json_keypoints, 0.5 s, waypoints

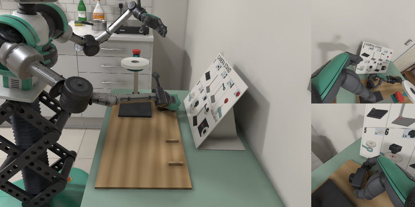R 616 11 41, -27 69 -67, 93 37 -1, 58, tips 15 9 124, 24 81 125, 6 83 125, -10 40 66, -22 39 59. L 555 264 331, -2 -89 -46, -100 0 5, 96, tips 15 12 123, 21 -106 124, 4 -106 125, -13 -107 122, -28 -104 102. Base. Camera 508 -1166 622, 5 90 -44, 100 -3 5
{"right": {"points": [648.8, -71.6, 121.9, 579.5, -3.6, 41.3, 652.2, 24.9, 40.8], "thumb": [15.2, 9.3, 124.5], "index": [23.7, 81.5, 125.2], "middle": [6.4, 83.3, 125.5], "ring": [-9.9, 40.2, 65.8], "little": [-21.6, 39.5, 59.1]}, "left": {"points": [557.8, 370.3, 385.3, 497.1, 263.7, 333.3, 613.0, 263.5, 327.8], "thumb": [15.1, 12.0, 123.1], "index": [21.1, -105.6, 124.2], "middle": [4.0, -106.2, 125.3], "ring": [-12.6, -106.9, 121.5], "little": [-28.1, -104.4, 102.2]}, "base": [0.0, 0.0, 0.000]}

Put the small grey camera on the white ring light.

{"right": {"points": [647.8, -69.4, 117.1, 587.3, 2.1, 36.4, 642.9, 23.8, 36.0], "thumb": [15.5, 21.5, 123.5], "index": [22.9, 74.8, 125.0], "middle": [6.5, 76.6, 124.7], "ring": [-9.9, 40.2, 63.8], "little": [-20.6, 39.5, 57.1]}, "left": {"points": [557.9, 370.4, 385.3, 497.2, 263.8, 333.2, 613.0, 263.6, 327.8]}, "base": [0.0, -0.1, 0.000]}
